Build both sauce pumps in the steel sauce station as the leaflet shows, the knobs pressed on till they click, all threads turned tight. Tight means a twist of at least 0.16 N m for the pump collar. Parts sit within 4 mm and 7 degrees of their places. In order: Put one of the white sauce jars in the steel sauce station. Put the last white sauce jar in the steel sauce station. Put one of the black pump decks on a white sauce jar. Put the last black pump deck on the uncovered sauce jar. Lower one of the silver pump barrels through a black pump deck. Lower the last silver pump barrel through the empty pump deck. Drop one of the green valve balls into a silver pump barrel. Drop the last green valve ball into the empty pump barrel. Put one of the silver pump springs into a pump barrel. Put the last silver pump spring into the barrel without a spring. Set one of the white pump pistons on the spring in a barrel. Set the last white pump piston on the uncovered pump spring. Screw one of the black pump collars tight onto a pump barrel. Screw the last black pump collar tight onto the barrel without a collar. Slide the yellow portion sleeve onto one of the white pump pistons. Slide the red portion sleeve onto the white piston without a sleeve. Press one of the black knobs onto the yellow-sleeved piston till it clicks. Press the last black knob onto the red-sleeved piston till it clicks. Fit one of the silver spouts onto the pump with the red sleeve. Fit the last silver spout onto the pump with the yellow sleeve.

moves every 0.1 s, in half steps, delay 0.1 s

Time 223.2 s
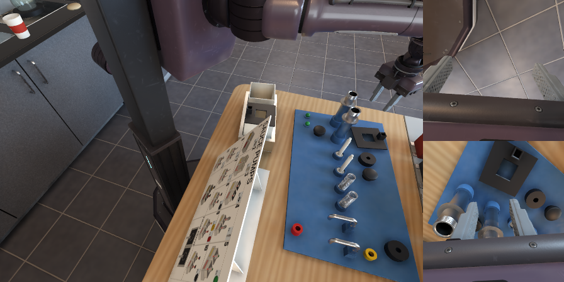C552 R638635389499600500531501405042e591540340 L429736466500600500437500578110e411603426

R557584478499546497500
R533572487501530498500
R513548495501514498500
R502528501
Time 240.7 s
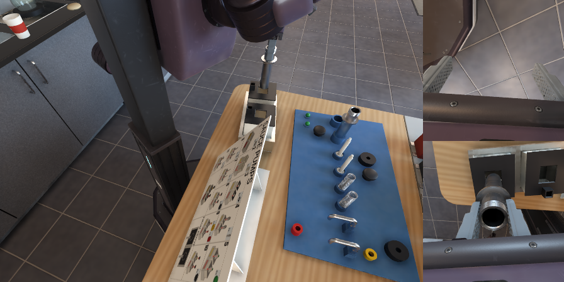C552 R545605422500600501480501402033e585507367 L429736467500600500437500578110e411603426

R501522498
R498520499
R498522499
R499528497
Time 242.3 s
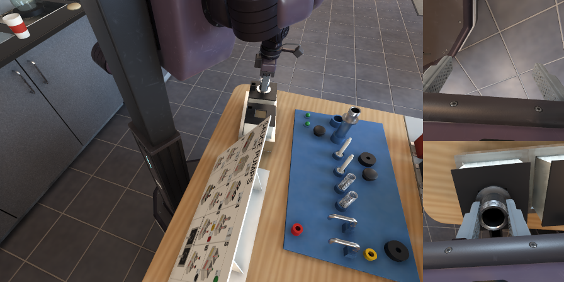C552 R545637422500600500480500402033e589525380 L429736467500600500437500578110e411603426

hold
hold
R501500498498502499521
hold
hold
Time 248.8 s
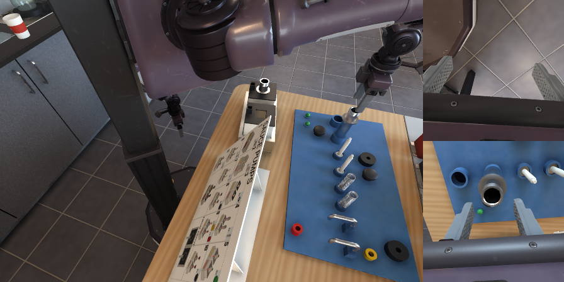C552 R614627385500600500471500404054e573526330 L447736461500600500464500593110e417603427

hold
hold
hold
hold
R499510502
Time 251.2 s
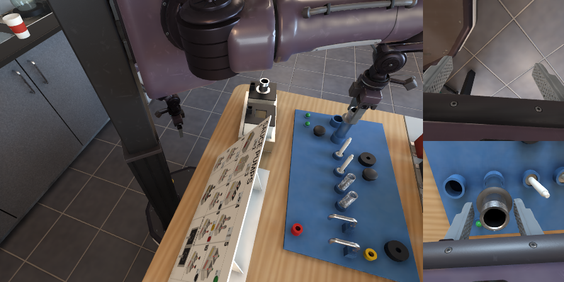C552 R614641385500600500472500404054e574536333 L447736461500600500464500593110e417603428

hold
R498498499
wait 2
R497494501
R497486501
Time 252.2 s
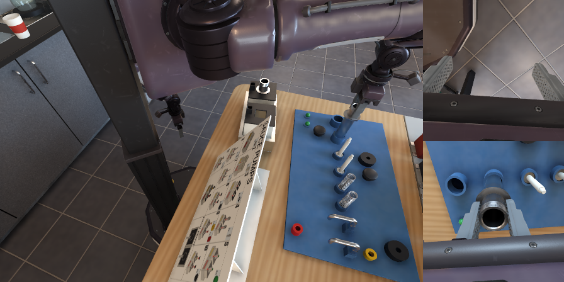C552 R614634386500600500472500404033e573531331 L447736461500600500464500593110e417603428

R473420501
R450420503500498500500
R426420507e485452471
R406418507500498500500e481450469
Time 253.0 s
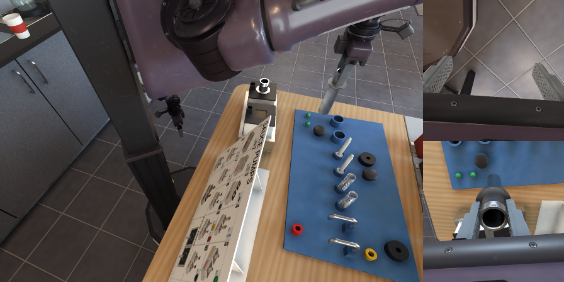C552 R586603388501600500475500403033e567512319 L447736461500600500464500593110e417603428

R385478510e490482498
R386490508500498500500e497490507
R387498509502496501500e499492515
R392500509e499492526
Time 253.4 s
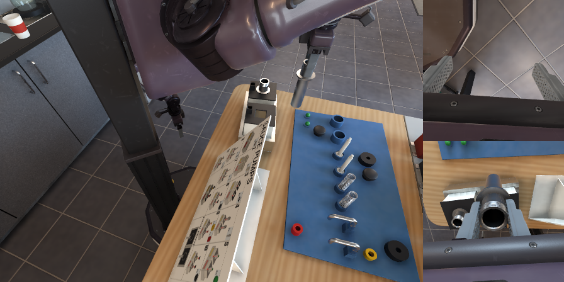C552 R559597389501600500477500403033e564506320 L447736461500600500464500593110e417603428

R405500509499498502500
R427500505499498502500
R450510503
R472524502
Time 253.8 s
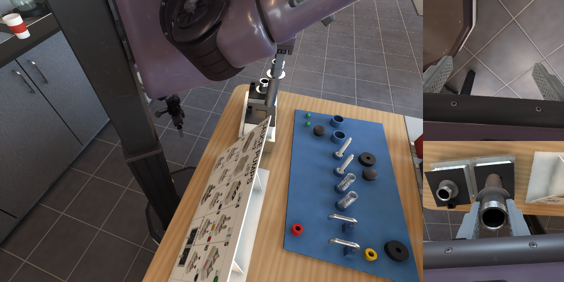C552 R541598391501600500479500402033e564505325 L447736461500600500464500593110e417603428

R488530501
R496526498
R499516497
R497506496
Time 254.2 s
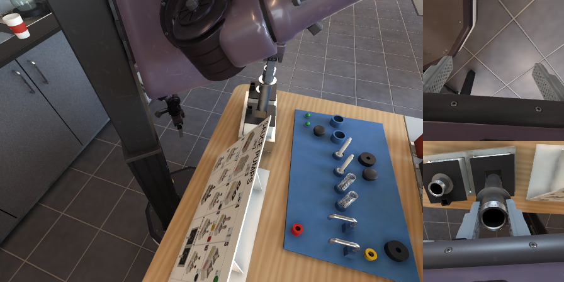C552 R539604391500600500479500402033e566508328 L447736461500600500464500593110e417603428

R496500498
hold
hold
R498510499
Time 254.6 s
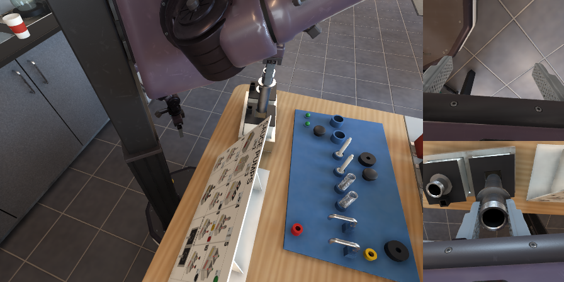C552 R538605391500600500479500402033e566508328 L447736461500600500464500593110e417603428

R499520497
R499522497
R498520499
R498522499
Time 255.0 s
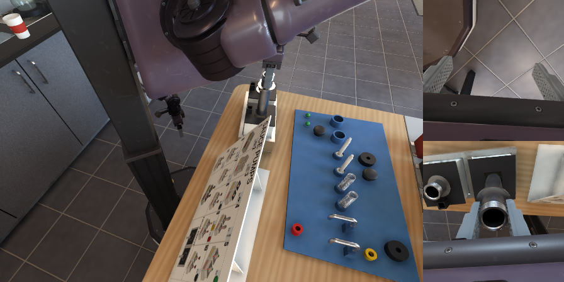C552 R539609391500600500479500402033e568511330 L447736461500600500464500593110e417603428

R499528497e504508511
R499538497e507516514
R498548499e511528519
R496554498e512534521
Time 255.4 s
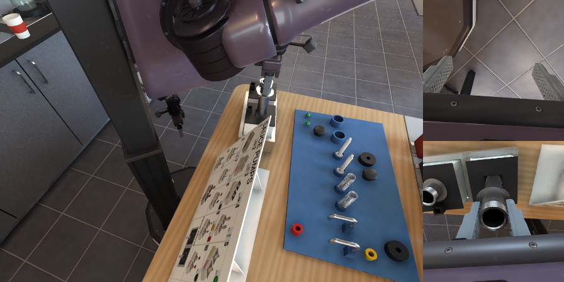C552 R539617391500600500479500402033e569515334 L447736461500600500464500593110e417603427

R499556497e510532520
R499554497e511534519
R498550499e509534518
R496542498
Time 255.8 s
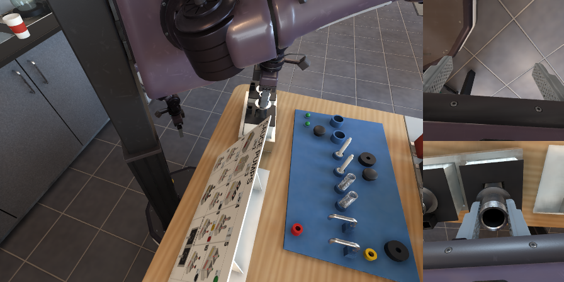C552 R539629391500600500479500402033e572523338 L447736461500600500464500593110e417603428

R498534499
R499524497
R499514497
R499506497
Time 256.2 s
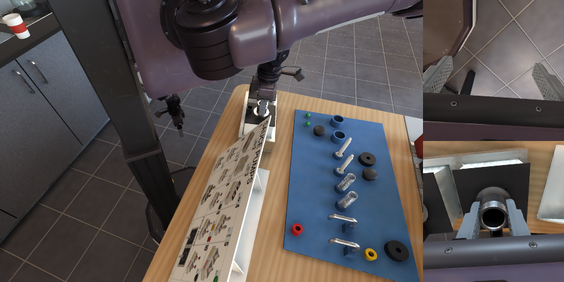C552 R538637391500600500479500402033e572527340 L447736461500600500464500593110e417603428

hold
hold
R499500497500500500521
hold
hold
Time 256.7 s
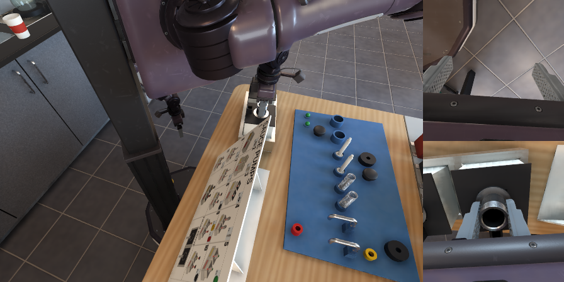C552 R538637391500600500479500402035e572527340 L447736461500600500464500593110e417603428

hold
hold
hold
R498494499
R498486499
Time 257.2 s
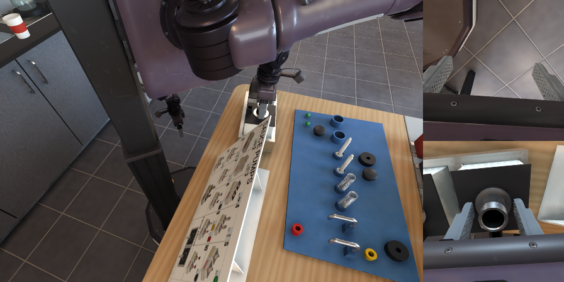C552 R539637391500600500479500402054e572527340 L447736461500600500464500593110e417603428

R498472499
R499454497
R501450498
R504460500500502500500
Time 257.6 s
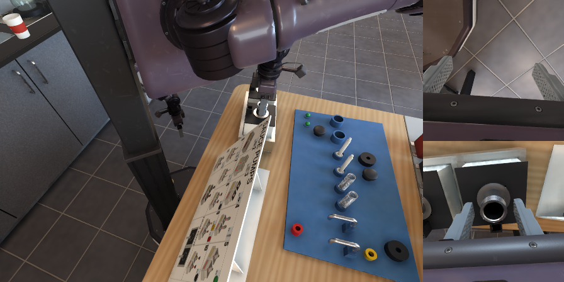C552 R539631391500600500479500402054e572523338 L447736461500600500464500593110e417603428

R519474502500510500500
R538488509500518500500e497490488
R566506515500530500500e500502491
R589524522500544500500e505522498
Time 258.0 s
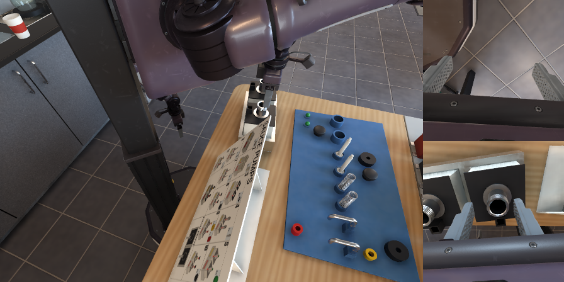C552 R545625393500600500469500405054e571520334 L447736461500600500464500593110e417603428

R605546525500552500500e510540507
R616570526500554500500e511552519
R618588527501556498500e511562529
R613598529501554498500
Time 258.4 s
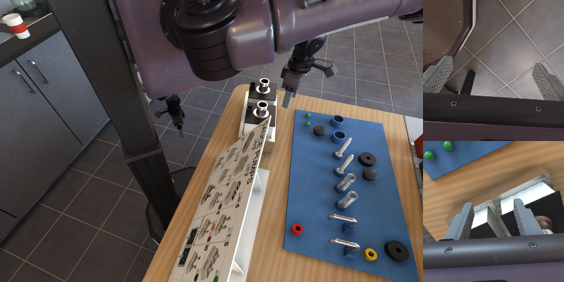C552 R569638399499600499435499424054e573531338 L447736461500600500464500593110e417603427

R597596524501548498500
R576584518501538498500
R551564513501526498500
R526540506501514498500
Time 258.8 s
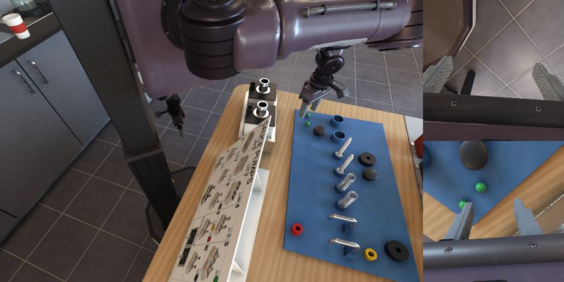C552 R589657404499600499414499450054e573546347 L447736461500600500464500593110e417603428

R510520502
R502508501
hold
hold
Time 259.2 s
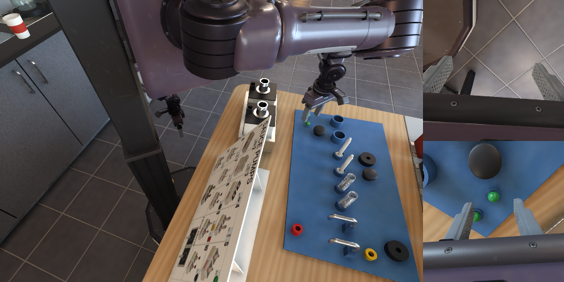C552 R591662405500600500412500453054e572548348 L447736461500600500464500593110e417603428

hold
R499510497500500500486
R499524497
R498534499
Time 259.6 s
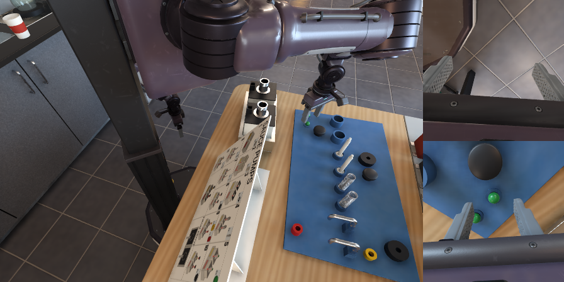C552 R591664405500600500412499453054e572550349 L447736461500600500464500593110e417603428

R498534499
R498528499
R499518497
R497508496
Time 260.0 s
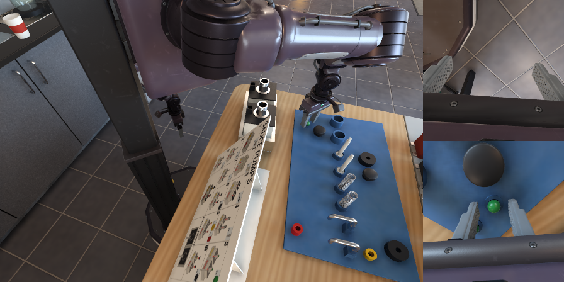C552 R591671405500600500412499453040e571554351 L447736461500600500464500593110e417603428

hold
hold
R500498500501500498474
hold
hold
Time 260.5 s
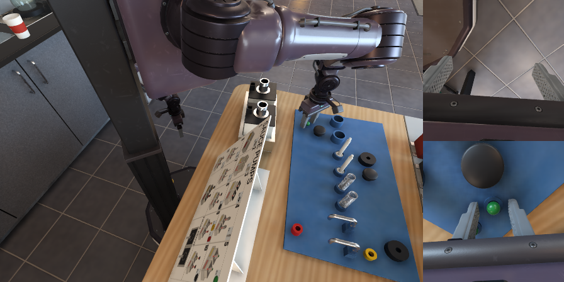C552 R591671405500600500412500453040e571555351 L447736461500600500464500593110e417603428

R499498497
hold
hold
hold
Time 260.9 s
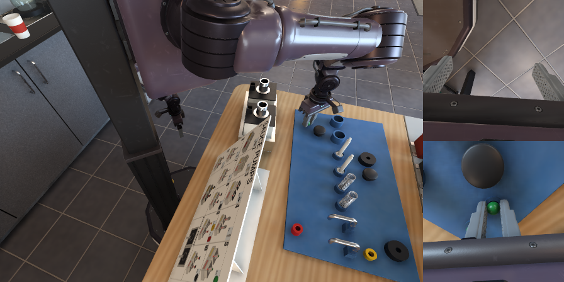C552 R591671405500600500412500453017e571555350 L447736461500600500464500593110e417603428

hold
R499494497
R499486497e502486501
R498470499
R498452499
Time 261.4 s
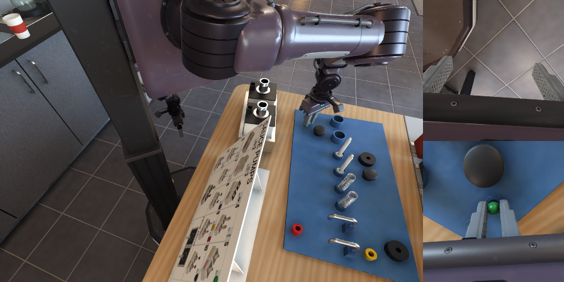C552 R591669405501600500412500453017e571553350 L447736461500600500464500593110e417603428

R493432501
R480416504
R461408513e504442486
R439406522
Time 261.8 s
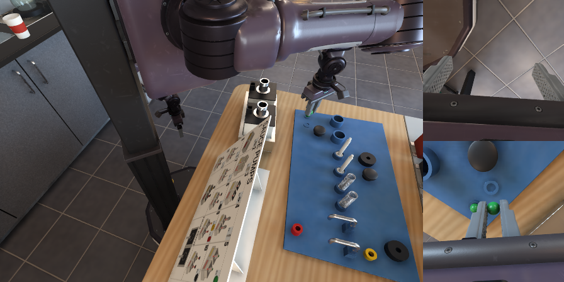C552 R587651407501600500412501453017e573541345 L447736461500600500464500593110e417603427

R418408530499500502500
R401410537
R390420541
R387434542e488468541
